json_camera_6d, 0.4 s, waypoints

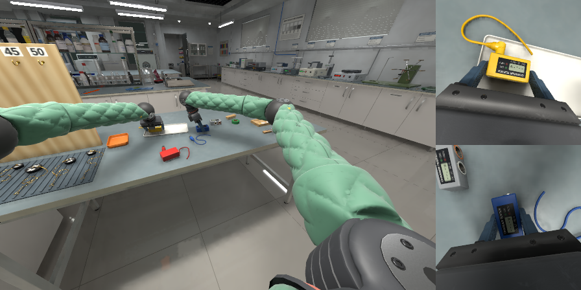R -102 -111 943, 35 73 58, 31 50 -81, 45. L -405 -107 937, -16 32 93, 97 -13 21, 89. Camera 419, 0 -86 -52
{"right": {"position": [-0.102, -0.111, 0.943], "rotation": [0.886, -0.461, 0.049, 0.305, 0.500, -0.810], "gripper": 0.045}, "left": {"position": [-0.405, -0.107, 0.937], "rotation": [-0.186, -0.939, 0.290, 0.969, -0.126, 0.213], "gripper": 0.089}}

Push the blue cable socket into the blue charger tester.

{"right": {"position": [-0.102, -0.147, 0.916], "rotation": [0.959, -0.269, -0.088, 0.077, 0.548, -0.833], "gripper": 0.035}, "left": {"position": [-0.394, -0.142, 0.916], "rotation": [-0.185, -0.938, 0.292, 0.969, -0.124, 0.214], "gripper": 0.089}}
